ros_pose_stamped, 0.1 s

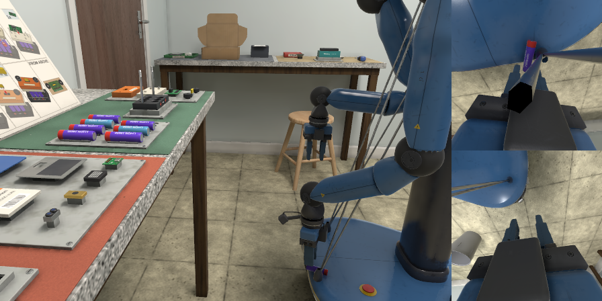R 213 -225 546, 0 0 -100, 100 1 0, 36. L 245 71 314, -5 2 -100, 35 94 0, 28. Base. Camera 418 980 1001, 10 -93 -35, -99 -11 0
right_pose: {position: {x: 0.2131, y: -0.2250, z: 0.5462}, orientation: {x: -0.703, y: -0.711, z: 0.000, w: 0.000}}
right_gripper: {position: 0.0361}
left_pose: {position: {x: 0.2455, y: 0.0714, z: 0.3139}, orientation: {x: -0.178, y: -0.984, z: -0.007, w: 0.028}}
left_gripper: {position: 0.0277}
base: {forward: 0.0000, left: 0.0000, turn_left: 0.000}

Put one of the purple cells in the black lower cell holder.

right_pose: {position: {x: 0.2131, y: -0.2250, z: 0.5460}, orientation: {x: -0.703, y: -0.711, z: 0.000, w: 0.000}}
left_pose: {position: {x: 0.2433, y: 0.0727, z: 0.3107}, orientation: {x: -0.175, y: -0.984, z: -0.006, w: 0.027}}
base: {forward: -0.0001, left: -0.0001, turn_left: 0.000}
